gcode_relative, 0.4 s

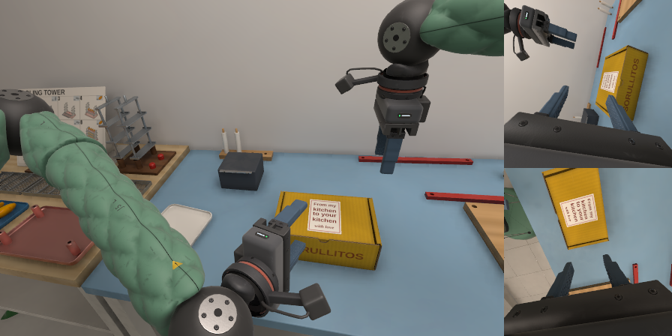R 772 -229 1035, 0 0 -100, 100 7 0, 55. L 609 -95 988, 95 -28 -17, -17 -1 -98, 70. Camera 304 -144 1310, 78 30 -55, 30 -95 -9

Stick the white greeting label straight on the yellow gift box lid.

M2
